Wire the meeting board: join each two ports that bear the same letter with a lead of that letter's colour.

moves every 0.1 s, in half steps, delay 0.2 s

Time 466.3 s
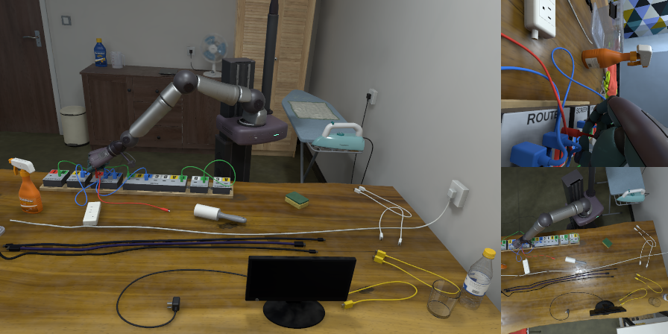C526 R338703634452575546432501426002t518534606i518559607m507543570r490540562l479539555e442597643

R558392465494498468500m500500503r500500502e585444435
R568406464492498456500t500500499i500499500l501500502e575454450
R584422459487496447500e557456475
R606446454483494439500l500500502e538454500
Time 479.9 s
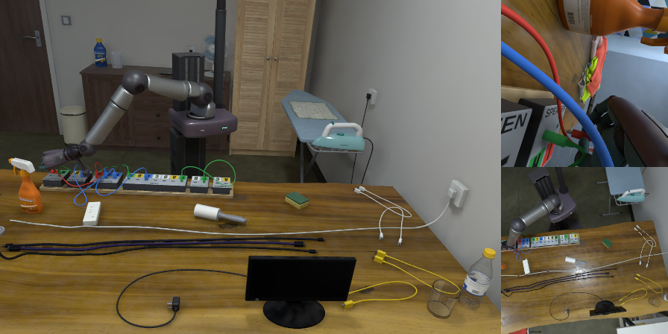C526 R287703632436550558432499426001t517535606i519556608m507545563r489543556l478542551e388604639

R504520498
R502518500498500506500
R504518498
R504514498
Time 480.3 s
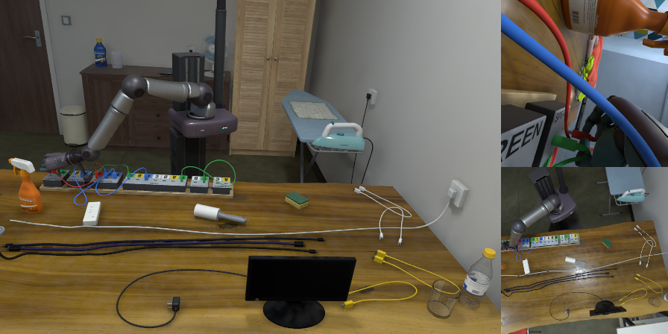C526 R287706633432546557433493426001t516535606i519556608m507545563r489543556l478542551e387608638

R504512498
R504510498
R506510498
R506510498
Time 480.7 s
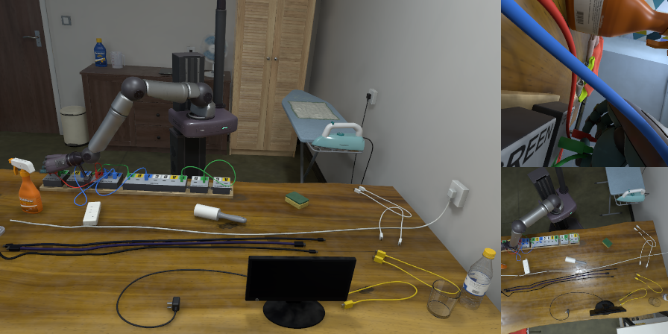C526 R287707632432546557433493426001t515535606i519556608m507545563r489543556l478542551e387610638

hold
hold
hold
hold
